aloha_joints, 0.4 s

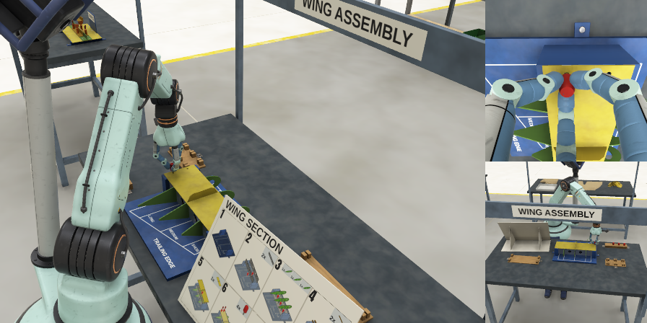R joints -53 29 95 -9 52 88, 308 416 113, 1 0 -100, 87 -49 1, 9, tips 0 -12 146, 11 6 145, -11 6 146. Torso joints 264. Base. Camera -125 -774 939, 42 73 -54, 87 -50 1
[-0.921, 0.499, 1.649, -0.158, 0.906, 1.531, 0.06, 0.000, -0.012, 0.146, 0.011, 0.006, 0.145, -0.011, 0.006, 0.146, 0.264, 0.000, 0.000, 0.000]

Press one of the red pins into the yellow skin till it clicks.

[-0.921, 0.505, 1.653, -0.160, 0.898, 1.533, 0.24, 0.000, 0.018, 0.125, -0.025, -0.013, 0.112, 0.026, -0.016, 0.110, 0.264, 0.000, 0.000, 0.000]
